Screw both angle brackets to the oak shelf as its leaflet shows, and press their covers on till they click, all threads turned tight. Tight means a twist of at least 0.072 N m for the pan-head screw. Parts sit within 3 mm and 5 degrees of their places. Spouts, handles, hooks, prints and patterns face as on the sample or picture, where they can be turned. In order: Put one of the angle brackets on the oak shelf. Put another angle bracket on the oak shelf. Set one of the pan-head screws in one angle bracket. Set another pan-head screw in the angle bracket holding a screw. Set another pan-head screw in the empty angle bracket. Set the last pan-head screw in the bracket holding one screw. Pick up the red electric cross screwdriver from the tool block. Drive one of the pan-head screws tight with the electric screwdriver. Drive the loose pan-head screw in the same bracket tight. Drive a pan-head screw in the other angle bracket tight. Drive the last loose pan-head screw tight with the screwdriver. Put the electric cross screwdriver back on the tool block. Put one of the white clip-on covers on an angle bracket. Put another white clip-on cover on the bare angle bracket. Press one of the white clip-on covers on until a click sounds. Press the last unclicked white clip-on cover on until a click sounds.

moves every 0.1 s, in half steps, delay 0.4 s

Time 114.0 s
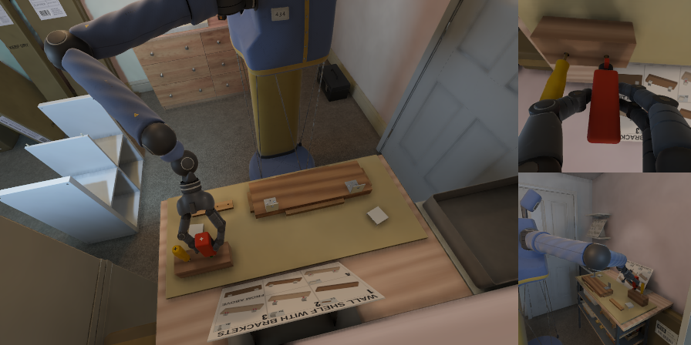C555 R444686308514572432598499519036t500471676i515529678m485529677e349589432

R501438504e494482507
R501430504e494478507
R504430505e495480504
R507432508e497484503
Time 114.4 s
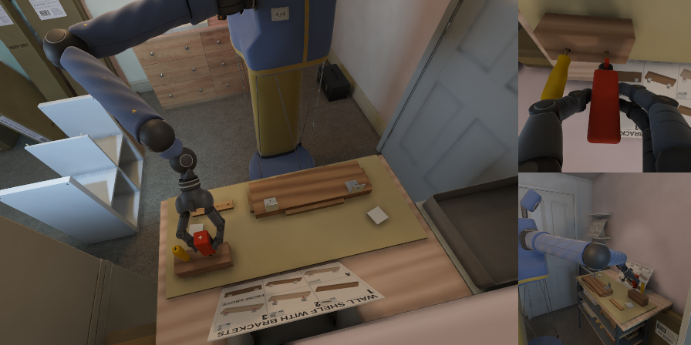C555 R444680308514572432598499519036t500471676i515529678m485529678e348588433

R518432519e498484501
R531436535e501482502
R546446553498500501500
R559454565
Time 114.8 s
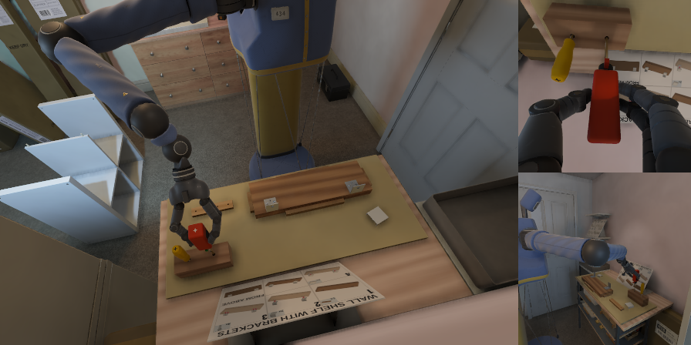C555 R445667309514572432598499519036t500471676i515529678m485529678e347584434

R569470574
R573482577500498500500
R571494580e517490476
R572500581500498500500
